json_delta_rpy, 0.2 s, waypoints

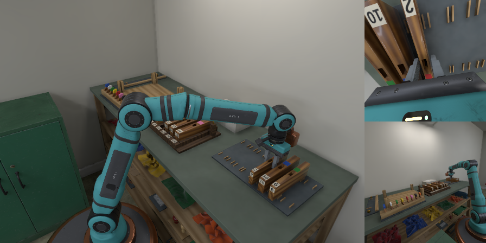R 724 -370 924, 0 0 -100, -6 100 0, 29. Base. Camera -12 -847 1610, 45 73 -51, 85 -53 -1

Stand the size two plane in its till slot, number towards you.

{"arm": {"position": {"x": 0.0, "y": 0.0, "z": 0.3}, "rotation": {"roll": -0.3, "pitch": -0.2, "yaw": 0.0}, "grip": 0.00}, "base": {"forward": 0.4, "left": -0.3, "turn_left": 0.0}}
